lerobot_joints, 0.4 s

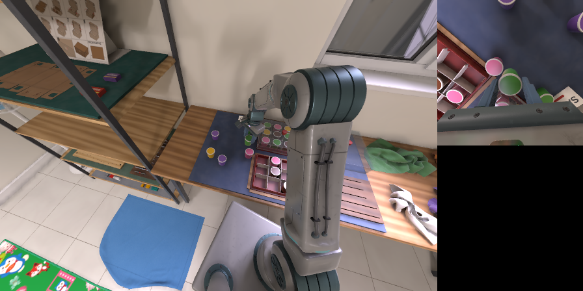R joints -37 33 -6 102 4 45 57, 493 279 129, 1 0 -100, 46 89 1, 45. Torso joints 502. Base. Camera -12 186 724, 52 29 -81, 48 -88 0
{"j1.pos": -37.2, "j2.pos": 32.8, "j3.pos": -5.8, "j4.pos": 101.8, "j5.pos": 4.5, "j6.pos": 45.1, "j7.pos": 56.7, "grip.pos": 41, "t1.pos": 501.7, "forward.pos": 0.0, "left.pos": 0.0, "turn_left.pos": 0.0}

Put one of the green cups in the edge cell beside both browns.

{"j1.pos": -33.3, "j2.pos": 21.6, "j3.pos": -7.0, "j4.pos": 121.9, "j5.pos": 4.4, "j6.pos": 36.4, "j7.pos": 52.5, "grip.pos": 39, "t1.pos": 501.7, "forward.pos": 0.0, "left.pos": 0.0, "turn_left.pos": 0.0}
